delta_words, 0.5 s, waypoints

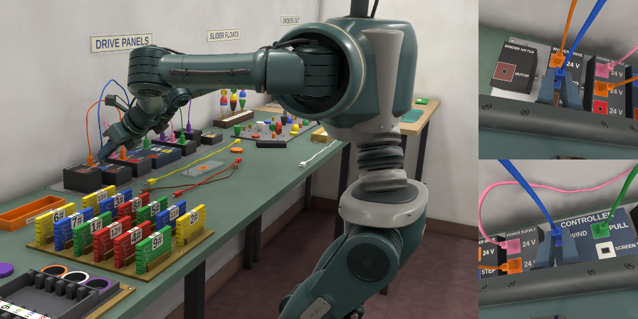R -294 399 1579, -63 72 29, 43 1 90, 13. L -342 398 1397, -65 70 30, 42 0 91, 13. Base. Camera 1282, 1 28 96, 100 -4 0

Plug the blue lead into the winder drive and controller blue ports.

R left 1 down 8 away 1 tipaway 1 close 13 L down 7 near 2 close 13 B500500500
